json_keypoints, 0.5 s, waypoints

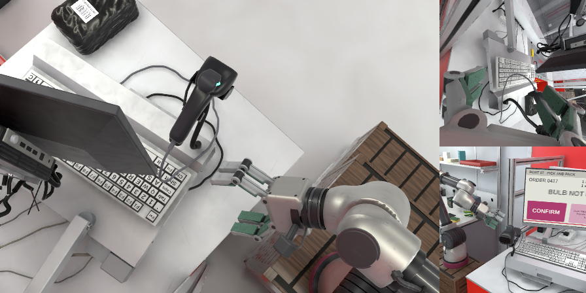R 337 -421 168, 48 -71 -52, -26 -68 68, 104. Camera 407 -380 898, -17 -16 -97, -70 72 0
{"arm": {"points": [279.2, -336.2, 230.5, 353.2, -378.6, 125.6, 320.5, -463.3, 210.3]}}

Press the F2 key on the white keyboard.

{"arm": {"points": [270.4, -330.3, 235.5, 344.8, -368.2, 127.0, 312.0, -459.4, 216.6]}}
